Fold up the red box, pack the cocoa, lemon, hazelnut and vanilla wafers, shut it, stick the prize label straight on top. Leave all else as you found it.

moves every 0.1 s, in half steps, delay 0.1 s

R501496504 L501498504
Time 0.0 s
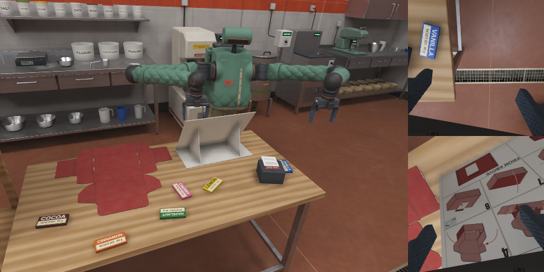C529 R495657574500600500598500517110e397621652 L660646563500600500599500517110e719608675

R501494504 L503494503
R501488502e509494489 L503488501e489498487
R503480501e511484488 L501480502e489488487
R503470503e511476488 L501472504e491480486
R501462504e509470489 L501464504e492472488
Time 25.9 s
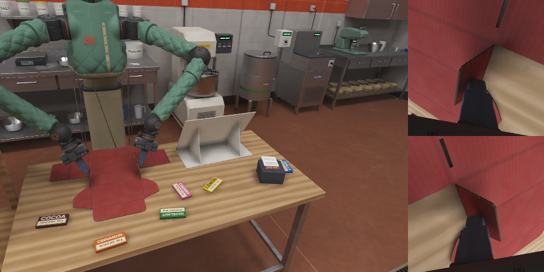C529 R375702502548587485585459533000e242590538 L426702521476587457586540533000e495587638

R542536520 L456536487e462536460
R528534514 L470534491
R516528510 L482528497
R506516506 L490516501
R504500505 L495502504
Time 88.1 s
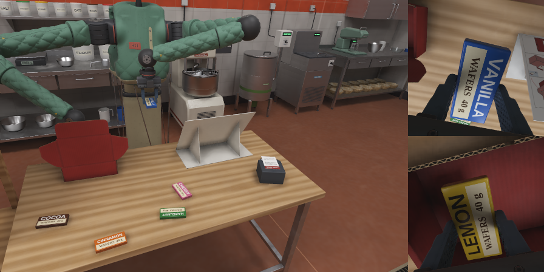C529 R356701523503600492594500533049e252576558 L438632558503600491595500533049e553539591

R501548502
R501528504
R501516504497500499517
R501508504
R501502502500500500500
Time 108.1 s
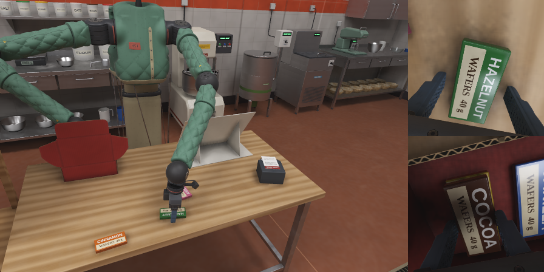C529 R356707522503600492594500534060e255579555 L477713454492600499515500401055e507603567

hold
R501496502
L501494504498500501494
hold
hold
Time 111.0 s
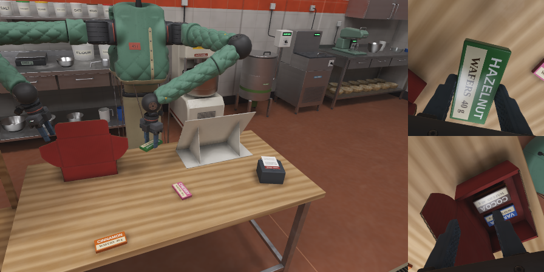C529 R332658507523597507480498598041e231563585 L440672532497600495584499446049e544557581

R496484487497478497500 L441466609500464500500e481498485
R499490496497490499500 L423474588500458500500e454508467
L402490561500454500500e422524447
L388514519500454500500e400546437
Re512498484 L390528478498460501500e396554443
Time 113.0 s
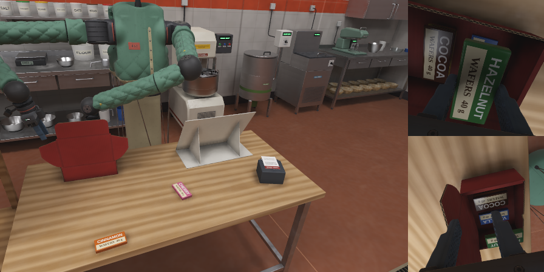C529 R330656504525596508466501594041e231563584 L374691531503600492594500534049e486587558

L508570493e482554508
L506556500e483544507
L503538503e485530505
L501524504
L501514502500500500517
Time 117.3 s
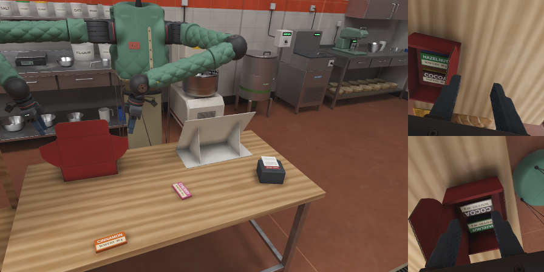C529 R321657519525596508470500595041e224563607 L420646514475597492532501405040e538559588

B438508478
B444508478
B454507480
B463506484
B477504490
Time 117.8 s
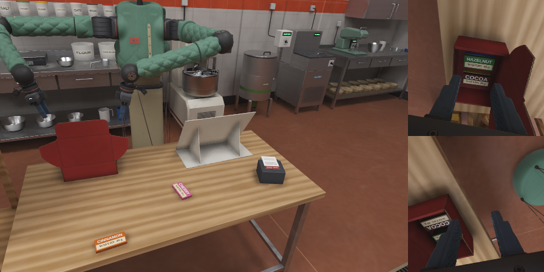C529 R303656560526596505478501597041e214563652 L402645547475597494524500403040e523561610

hold
hold
R504496494 L504500494 B500500500
R519486460500498500500 L519508467500496500500
R534476424498496501500 L535516438498492501500
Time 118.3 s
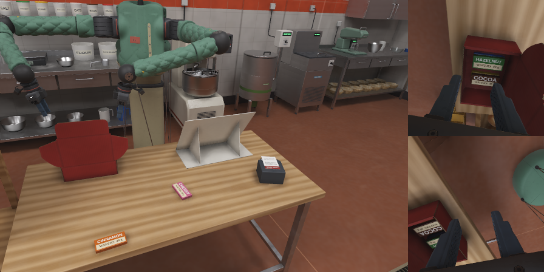C529 R302656561526596506479500598041e215562653 L400647548475597495523501403040e522562611

R547474403498494501500e562478386 L546526420498492501500e479530488
R549480396500494500500 L547530418500492500500
R549482390500496500500 L541524426500492500500
R547490392500496500500e580496390 L533520439500494500500
R546494395498496501500e587496392 L521512462497496499500
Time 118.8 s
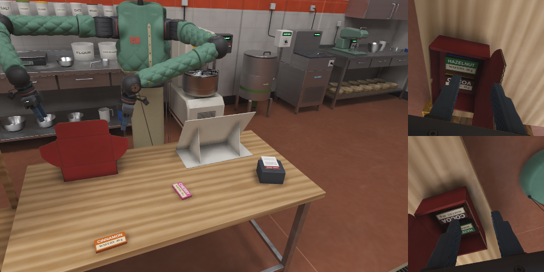C529 R313652536526596507474500597041e228559631 L410654528475597493530501405040e520567610

R545500397498494501500e591508397 L513504481
R545506397e599520397 L506498494
R545510397499496503500e608522398 L504496501500498500500
R541512411499496503500e602522413 L501496504
R535512426498496501500e591530429 Le483518493
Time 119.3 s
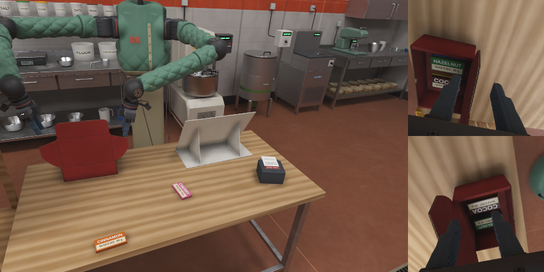C529 R326654504525597508469500595041e253560604 L413656522476597492532500405040e518569610

R523508448e570530448
R514502470e553522462
R505500490
hold
hold
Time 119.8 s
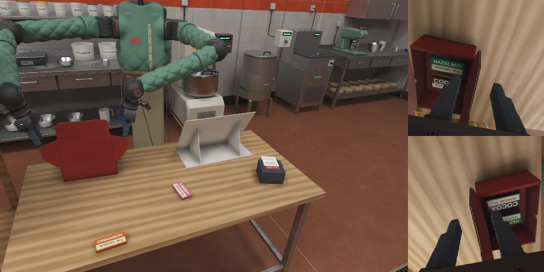C529 R330656493525597508468500595041e261562598 L413656522476597492532500405040e518569610

hold
hold
hold
L501498502
R501496504500498500500 L501498502
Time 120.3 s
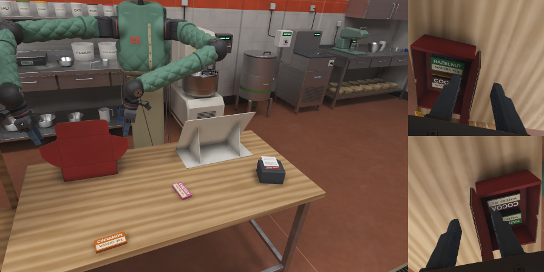C529 R330656493525597508468500595041e261562598 L414656522476597492532500405040e518569610

L501498504
hold
R501494504
hold
R507510502503500501500 L500512500503500501500
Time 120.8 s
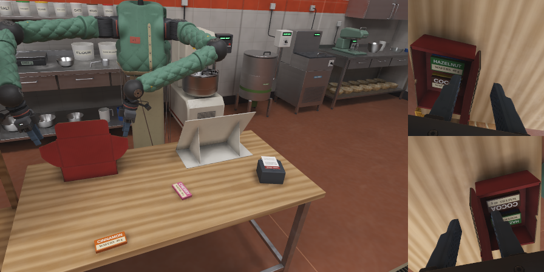C529 R330656494525597508467500595041e261562598 L413656522476597492532500405040e518569610

R516538499505500503500 L492540496505498503500e461540483
R520554498505498503500 L487556494505498503500e454546481
R515554501 L488550495
R511538507 L492536501
R506520511 L493520504
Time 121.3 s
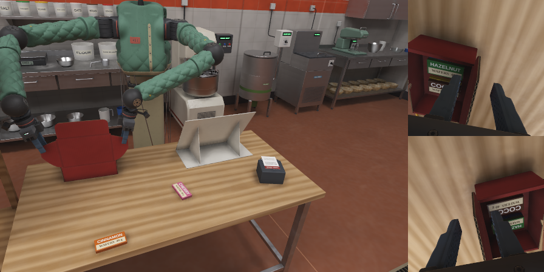C529 R334668493523597512467497594041e267568594 L411668520474597495533504406040e513576608

R505508509e533518479 L497508503
hold
L503498503
hold
R501498502501500502460 L503498501500500500460
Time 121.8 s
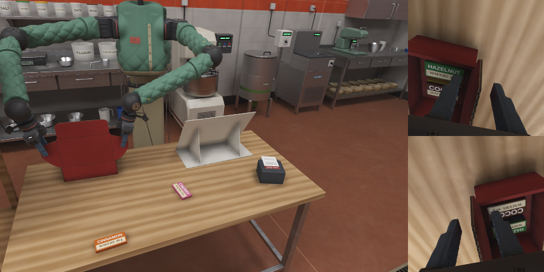C529 R334670494523597511467497594041e267568594 L410670520474596495533503406040e513577608

R501496502
R501494502500500500500
R501494504
hold
hold
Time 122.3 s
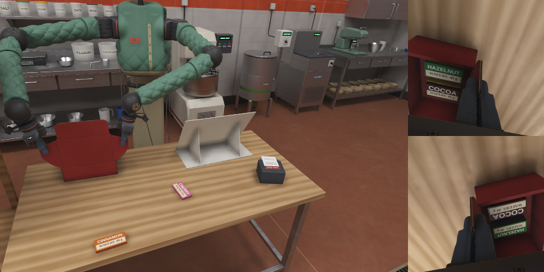C529 R334670494523597512467497594002e267568594 L410671520474597495533504406002e513577608

R500496506500508500500 L500496506500492500500
R500496513500524500500 L497496511500478500500
R497494518500534500500 L494496514500466500500
R498494520500534500500 L492496515502464499500e483496493
R500494519501536502500 L492494515502464499500
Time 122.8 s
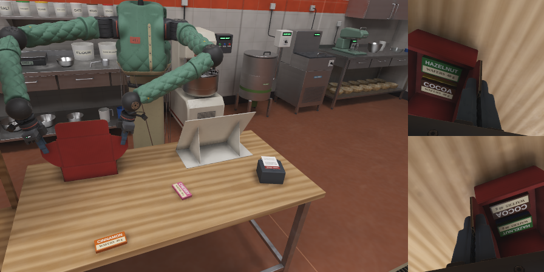C529 R334670496524597507484497599002e263567597 L409670522476597490549503413002e513575608

R501494516500538500500e503498497 L492494515502464499500
R503496516501536502500 L492496513500464500500
R505494517501536502500 L492496513500462500500
R506496519500536500500 L490496514501462497500
R504494520498538501500 L487496512501462497500e469500487
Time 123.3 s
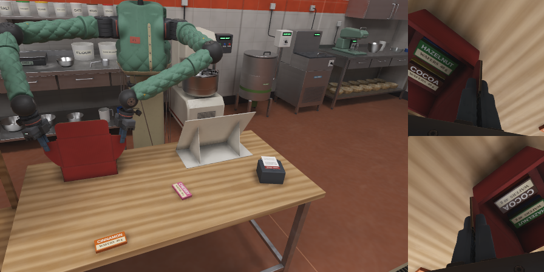C529 R334670500524597499518497598002e258563600 L407670525482597483576503435002e512571607

R506494519499538503500 L487496511502464499500e466500486
R508496518501538502500 L487496511502464499500
R509496516500536500500e515494489 L487496511501464497500
R509496516498536501500 L486496509501462497500
R511494515499536503500 L487496506502464499500
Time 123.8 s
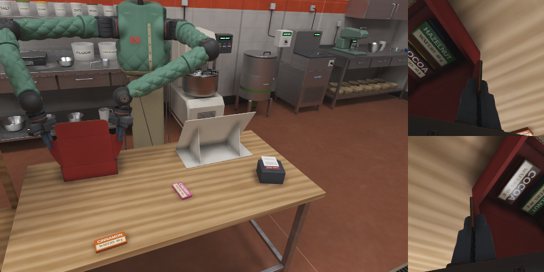C529 R335670504521597490551498586002e256557602 L403670528490597479594502465002e507568604

R511496515500536500500 L487496506500466500500
R511496515498534501500e506518494 L485496507499464498500e460506486
R509496516496534499500e503522497 L485498507497466499500e455506485
R509498516496534499500e508514493 L485498507497466499500
R513498515496534499500 L485498507497466499500
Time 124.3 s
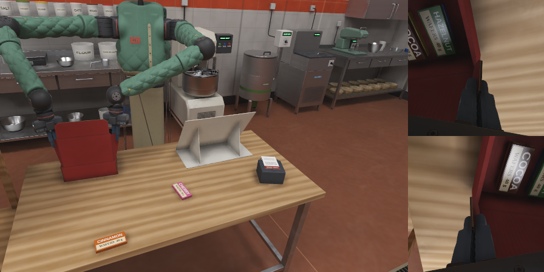C529 R338670507516597483575499566002e254557603 L399670528498597476600501495002e501567603

R514498517495532497500 L487498506495468497500
R513500515492532496500e501526497 L487500506493468498500
R510502518490530495500e494540502 L486502509489470499500
R508502518487528494500e496530501 L484504509487472498500
R506504519485524492500 L485504511484476497500
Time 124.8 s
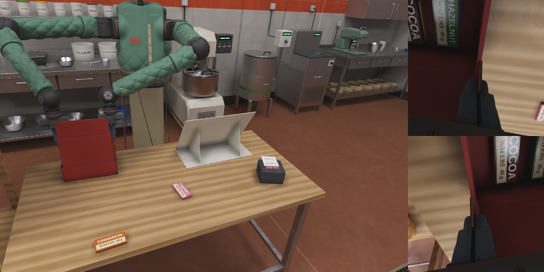C529 R341671511512595471592500539002e251560606 L395671530509595470596500527002e493567600

R505510522480522492500 L487508517480478496500
R503512522478516490500 L491510518475484495500e459512490
R498512521475510489500 L491512518473490494500
R498514520475506489500 L493514519474494491500
R498516520476502491500 L495516518474498491500
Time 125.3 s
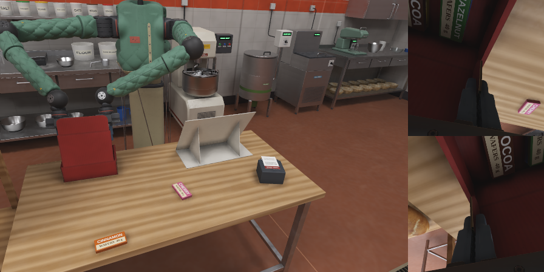C529 R341674515514587453597498525002e246564611 L392674533518587455591503541002e487567598

R497514516477500493500 L497514516477500493500
R497514516479500492500 L499514515477500493500e462518493
R499514515479500492500 L498514513477500493500
R498512513479500492500 L498514513479500492500
R498512513481500493500e495540512 L498514513479498494500
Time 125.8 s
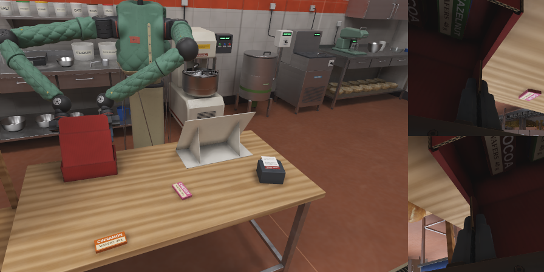C529 R340679519521572434597495525002e237579621 L390679537525572436591505541002e479570597

R498512513481500493500e497540511 L498514513479498494500
R499514511481500493500e499544511 L499514511479500494500
R499514511481500493500 L499514511479500492500
R499514509481500493500 L499514509479500492500e482560504
R499514509481500493500 L499516509479500494500e489566506
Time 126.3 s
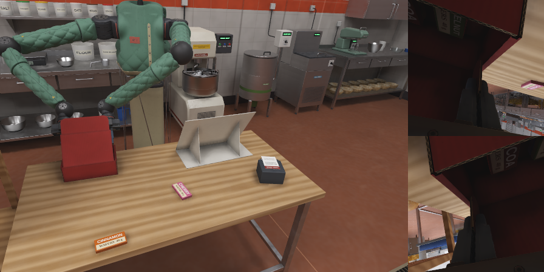C529 R339683521525557422596493526002e234589627 L389683539530557423591507540002e474577597

R502514508481500493500 L502516508479500494500e483560505
R501516508481500493500 L500516506481500493500e486568509
R500514506481500493500 L500516506481500493500e488566510
R500514506483500493500 L500514506481500493500
R500508506488500495500 L502510506486500496500
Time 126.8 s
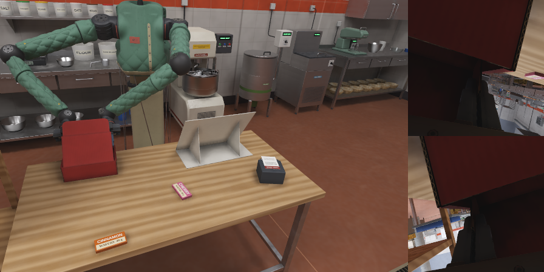C529 R338688522528542413596492527002e234598631 L389688540532542415592508539002e472589598

hold
R503498503500500500522 L501498504498498501522
R503496501
hold
hold
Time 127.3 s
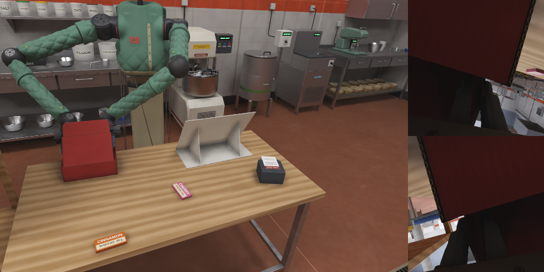C529 R338689523529536411596492528024e234602632 L389689541534536413592509539023e470592599

hold
hold
R491484537 L489484533
R482468569 L479470566502504499500e489492497
R479454580501494508500 L480462576505514496497e498472494
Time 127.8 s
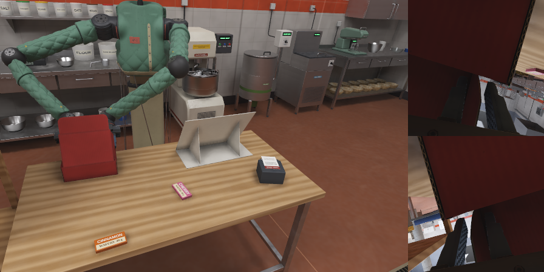C529 R337688527528537411596492527024e230599637 L387688545533537413592509539024e470591598

R488442573500484519505 L492462568510526493500e517458495
R501436550500474534500 L512476543518538490500
R512432532501466544507 L528484521525548486494e588458507
R517436520503464543500 L532488509525550486500e614486520
R516440518503464543503e487452506 L532488507524548488497e602476522
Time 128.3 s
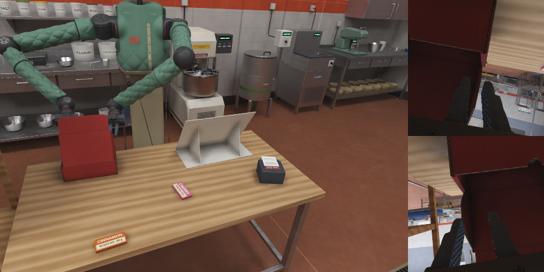C529 R336672542536546419587516547033e222583643 L388681557509548413600496508016e489580600

R512438517503466541500e488466510 L528486508522546489500e590470524
R511440520502468539500e492474507 L522486510521546487500e581468524
R510438518503466541504e498476501 L524490509521548487497e572460521
R515440514503466541500e503478489 L522492497522546489500e562458524
R522440510503466541503e511474475 L519498488524546488500e537452511
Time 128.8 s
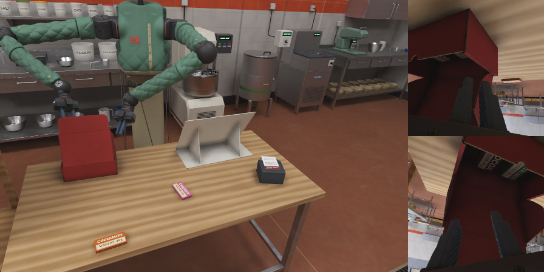C529 R338656546538562432557542571040e219575647 L395679559480565427592487463010e510569606

R528434502502462546500e520462458 L512506471525550486500e515448501
R530434495503462547503 L504510459525552486497
R527440493503466543500 L501512456524546488500e455440483
R523448495503472535500 L495506459520538489500e428434477
R522454495501476529500 L498508469517534493500e397416472
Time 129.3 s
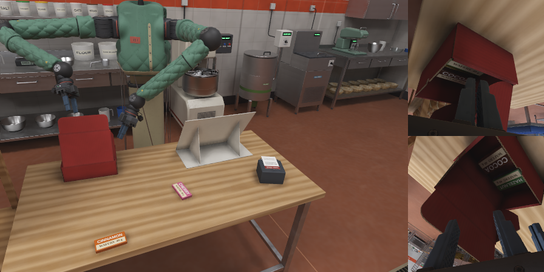C529 R345642545531577444515554583046e223566639 L396681550463580453568489428004e509555606

R514468498500484521500 L499498477509522495500e420442479
Le481500493
R506496504 L504500507e510534499
L504498505500500500500e520542502
L504500505e522548503
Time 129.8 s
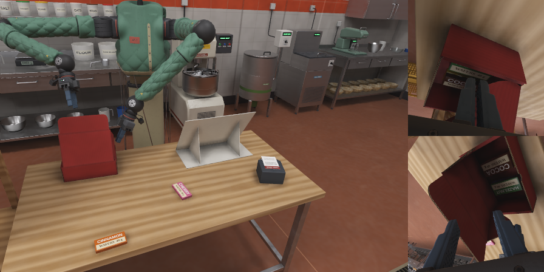C529 R348636544526581448497554584046e226562633 L396682545460585466555493417004e505551604

Le520550504
Le521554506
Le523562507
Le527566512
Re508498487 Le525568513
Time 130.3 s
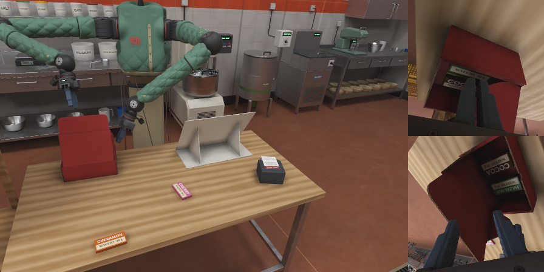C529 R347636544526581448497554584046e226561634 L395682545460585466555493417004e515566608

Le519572513
Le517570513
Le516568516
Le514576519
Le510572518
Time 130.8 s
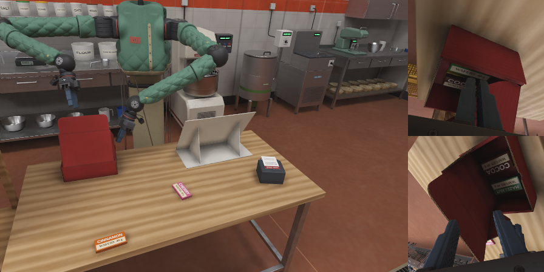C529 R348636544526581448497554584046e226562634 L396682545460585466555493417004e523584613

Le505570517
Le504572520
Le503574522
R507496496499496504504 L501500496502506499495e492560513
R519498475500482521500 L501506477510524493500e465514484
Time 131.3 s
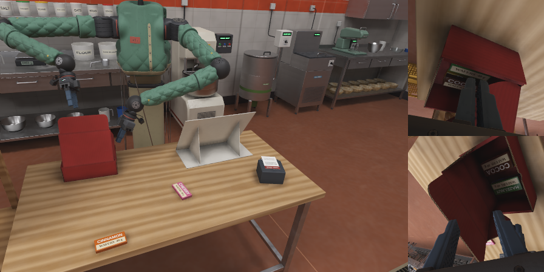C529 R348636544526581448497554584046e226562633 L396682545460585467555493417004e526601619

R529500459502474533500 L500510460518536490500e444484463
R527508460503478528500 L499504463515532493500
R519508473502486518500 L502502479509520495500
R510500491 L501498496503510497500
R503494503499498503500
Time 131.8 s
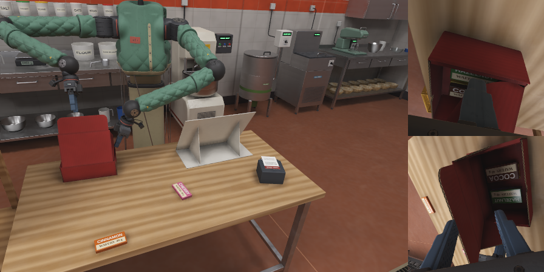C529 R353638535517587453472550582050e236558621 L396685536460591486533500406000e518597614

R501494508
hold
L503498501
hold
R504500499 L504500499
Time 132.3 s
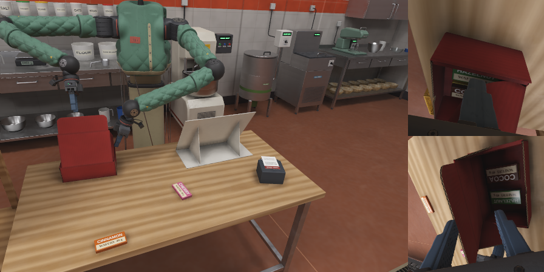C529 R353637535517587453471550582050e236558621 L395684537460591486533500406000e518597614

R503500501
hold
hold
hold
hold
